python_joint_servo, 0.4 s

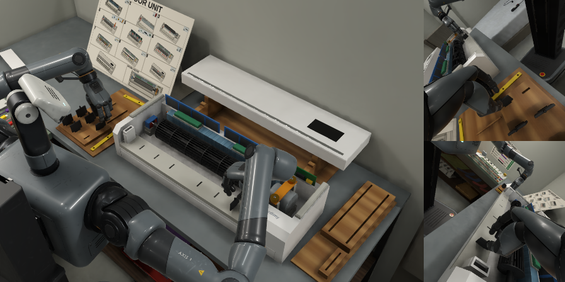R joints -18 78 32 122 124 -86 -58, 389 -342 133, 2 7 -100, 10 99 8, 15, tips 16 31 123, 25 63 125, 6 62 124, -13 40 67. L joints 39 79 -31 108 117 -85 -68, 490 274 86, 3 8 -100, 24 97 8, 20, tips 17 -29 124, 25 -65 124, 6 -65 125, -13 -40 66. Torso joints 554. Base. Camera -378 -718 1165, 62 37 -69, 51 -86 0
right.servo_j([-0.312, 1.358, 0.553, 2.126, 2.161, -1.504, -1.018])
right.gripper.move(0.015)
right.move_thumb(0.016, 0.031, 0.123)
right.move_index(0.025, 0.063, 0.125)
right.move_middle(0.006, 0.062, 0.124)
right.move_ring(-0.013, 0.040, 0.067)
left.servo_j([0.684, 1.374, -0.548, 1.892, 2.034, -1.477, -1.189])
left.gripper.move(0.020)
left.move_thumb(0.017, -0.029, 0.124)
left.move_index(0.025, -0.065, 0.124)
left.move_middle(0.006, -0.065, 0.125)
left.move_ring(-0.013, -0.040, 0.066)
torso.move(0.554)
base.move(0.000, 0.000, 0.000)

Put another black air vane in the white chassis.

right.servo_j([-0.279, 1.410, 0.637, 2.097, 2.248, -1.563, -0.958])
right.move_thumb(0.016, 0.030, 0.124)
right.move_index(0.024, 0.063, 0.125)
right.move_middle(0.006, 0.063, 0.124)
left.servo_j([0.683, 1.374, -0.550, 1.894, 2.028, -1.473, -1.189])
left.move_thumb(0.017, -0.028, 0.123)
left.move_ring(-0.013, -0.041, 0.066)
